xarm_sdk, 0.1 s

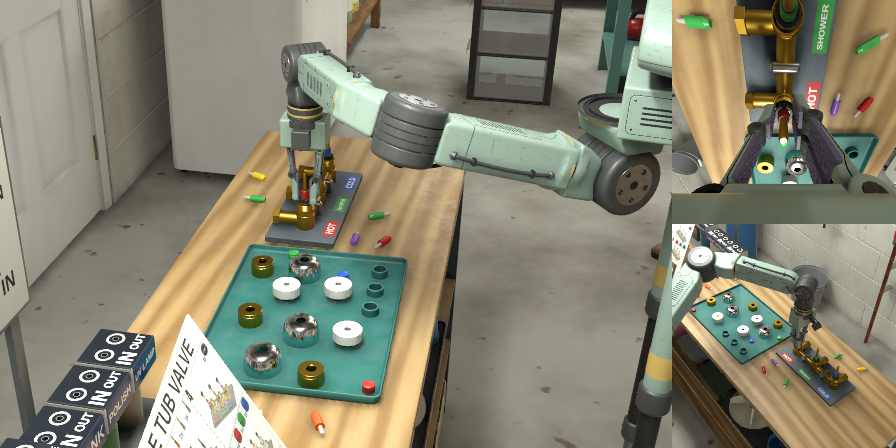R 762 -55 87, 0 0 -100, -99 -16 0, 21. Camera 205 1430 869, 28 -84 -47, -95 -32 1
arm.set_servo_cartesian([761.9, -55.4, 87.0, 180.0, 0.1, -81.0])
arm.set_gripper_position(152)

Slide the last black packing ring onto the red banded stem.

arm.set_gripper_position(224)
